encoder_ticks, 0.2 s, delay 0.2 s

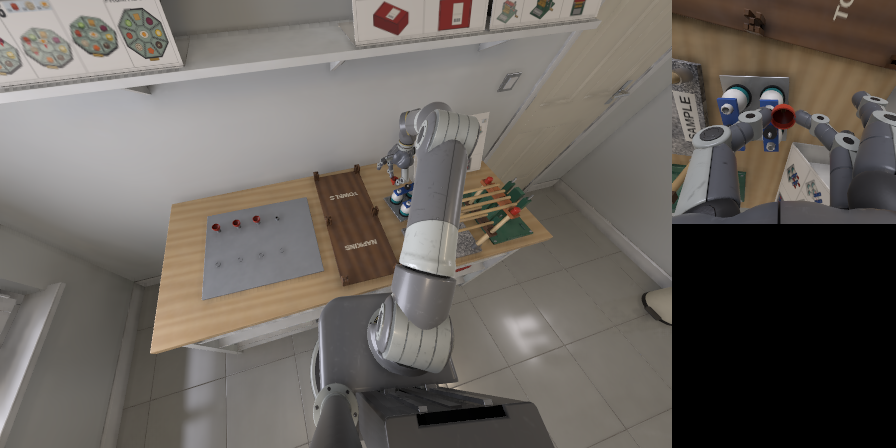R joints 19 58 6 66 -24 66 -49, 732 -183 161, 0 0 -100, 95 32 0, 28, tips 0 -28 175, 30 94 176, 0 23 177, -30 95 176. Torso joints 906. Base. Head -5 57. Camera 10 151 922, 54 -4 -84, -8 -100 0
2263,2707,2121,2802,1774,2795,1492,28,0,-28,175,30,94,176,0,23,177,-30,95,176,906,0,0,2048,1995,2698

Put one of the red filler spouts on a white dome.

2327,2789,2108,2628,1749,2898,1368,13,0,-19,173,30,94,176,0,11,173,-30,95,177,906,0,0,2048,1996,2698
